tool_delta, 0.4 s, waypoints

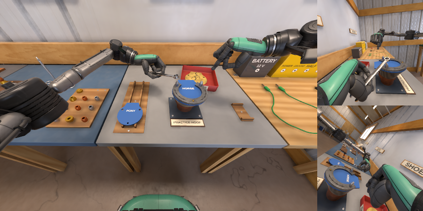R 209 190 373, -52 84 18, -79 -55 27, 0, tips 21 44 80, 17 47 124, 6 44 74, -10 40 67, -22 39 60. L 9 259 412, 51 72 -48, -86 39 -33, 0, tips 17 -41 106, 19 -50 108, 7 -45 64, -10 -43 57, -22 -42 51. Base. Head 0 34. Camera 373, 0 73 68, 100 0 0

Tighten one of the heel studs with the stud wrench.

R500500500t500500500i500500500m500500500r500500500l500500500 L502500499499498499500t504483488i504515488m500500499r500500500l500500500 B500500500
